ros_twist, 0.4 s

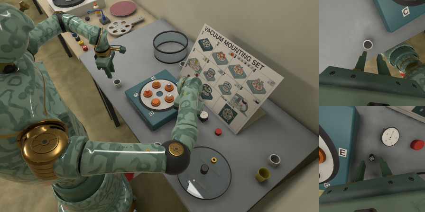R 551 -214 45, 1 -1 -100, 51 -86 1, 40. L 383 172 115, 1 0 -100, -69 -72 -1, 30. Base. Camera 209 -588 842, 28 51 -81, 83 -55 -6

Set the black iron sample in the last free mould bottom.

right_twist: {linear: {x: 0.004, y: 0.002, z: -0.056}, angular: {x: 0.00, y: 0.00, z: 0.00}}
right_gripper: {position: 0.040}
left_twist: {linear: {x: 0.000, y: 0.000, z: 0.000}, angular: {x: 0.00, y: 0.00, z: 0.00}}
left_gripper: {position: 0.030}
cmd_vel: {linear: {x: 0.000, y: 0.000}, angular: {z: 0.000}}
